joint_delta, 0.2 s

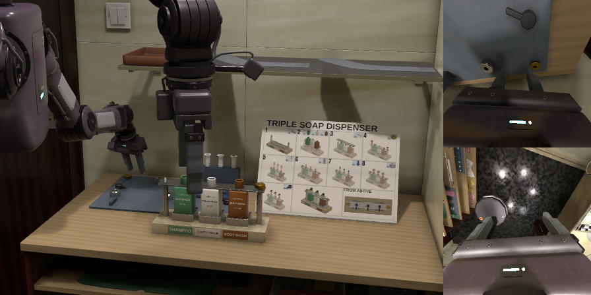R joints 0 135 -5 104 -71 42 109, 390 -468 447, 0 0 -100, 0 -100 0, 110. L joints 20 27 69 52 5 -67 -25, 327 764 58, 21 24 -95, -79 62 -2, 41. Torso joints 837. Base. Camera 306 -1300 721, 15 95 -28, 99 -15 1

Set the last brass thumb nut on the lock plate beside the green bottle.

R499500500499500500500500 L497553534421463542476500 B500500500
